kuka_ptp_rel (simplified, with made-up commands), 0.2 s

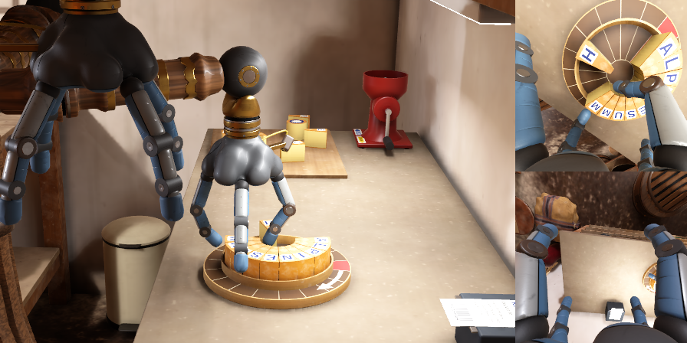R joints 38 106 -84 83 106 -98 -43, 757 -201 310, 0 0 -100, 0 100 0, 195, tips 0 -110 179, 109 0 179, 0 109 179, -109 0 179. L joints -59 82 90 117 -82 -93 162, 607 209 71, 1 1 -100, 77 64 1, 68, tips 0 44 179, 142 0 161, 0 -43 179, -142 0 161. Torso joints 271. Base. Camera 1370 -680 573, -60 73 -31, 77 64 1

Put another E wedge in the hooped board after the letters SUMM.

L: PTP_REL {A1 0.23, A2 1.33, A3 -2.35, A4 0.41, A5 -2.26, A6 -1.53, A7 -0.50}
